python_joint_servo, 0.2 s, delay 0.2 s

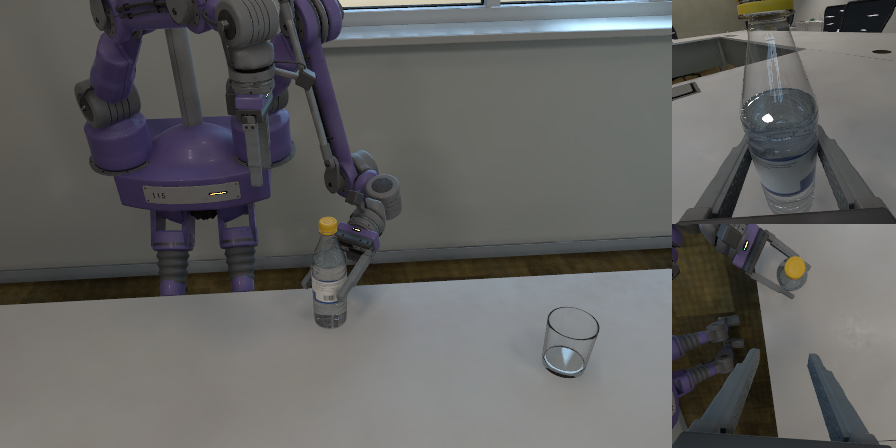R joints -39 38 71 -5 84 140, 470 210 306, 0 0 -100, 98 -18 0, 55. L joints 34 42 156 79 68 90, 509 306 86, 79 -54 -29, -57 -82 0, 61. Torso joints 281. Camera 1373 280 768, -84 5 -54, 7 100 -2
right.servo_j([-0.682, 0.667, 1.246, -0.089, 1.460, 2.442])
right.gripper.move(0.055)
left.servo_j([0.592, 0.741, 2.715, 1.376, 1.182, 1.562])
left.gripper.move(0.061)
torso.move(0.281)

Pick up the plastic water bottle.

right.servo_j([-0.682, 0.664, 1.247, -0.089, 1.459, 2.442])
left.servo_j([0.593, 0.722, 2.702, 1.376, 1.183, 1.561])
left.gripper.move(0.056)
